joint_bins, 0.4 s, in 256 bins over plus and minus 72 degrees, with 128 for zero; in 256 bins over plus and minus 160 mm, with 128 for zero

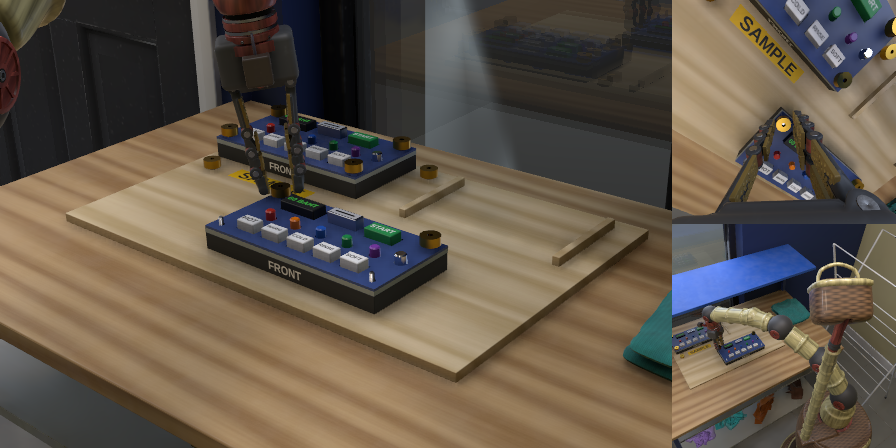R joints -42 39 19 55 -7 66 164, 614 492 74, 9 -7 -99, 87 -48 11, 29. Torso joints 51. Base. Camera -5 -603 589, 49 76 -42, 83 -55 -3

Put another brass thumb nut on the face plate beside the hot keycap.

125 128 128 128 125 125 107 56 128 128 128 128
